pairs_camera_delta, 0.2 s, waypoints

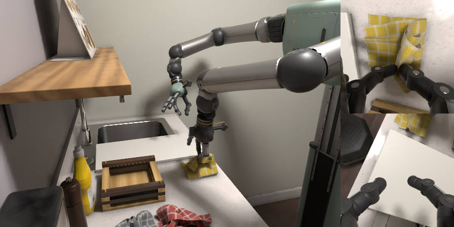R 61 -6 1190, 17 95 -25, -75 -4 -66, 29, tips 0 -24 145, 23 102 129, 0 22 147, -23 103 129. L 117 158 953, -4 85 53, 23 52 -82, 0, tips 0 11 144, 23 -84 143, 0 -7 144, -23 -78 145. Base. Camera 1465, -1 -94 -33

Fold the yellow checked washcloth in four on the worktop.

R: position x=+0 y=+0 z=+0 grip=+1 thumb thumb_x=+0 thumb_y=+0 thumb_z=+0 middle middle_x=+0 middle_y=+0 middle_z=+0 ring ring_x=+0 ring_y=+0 ring_z=+0 | L: position x=-3 y=+3 z=+14 rotation rx=-2.5 ry=+0.1 rz=-0.2 thumb thumb_x=+0 thumb_y=-25 thumb_z=-14 index index_x=+0 index_y=-5 index_z=-3 middle middle_x=+0 middle_y=+33 middle_z=-23 ring ring_x=+0 ring_y=+0 ring_z=+0 | base forward=+0 left=+0 turn_left=+0.0
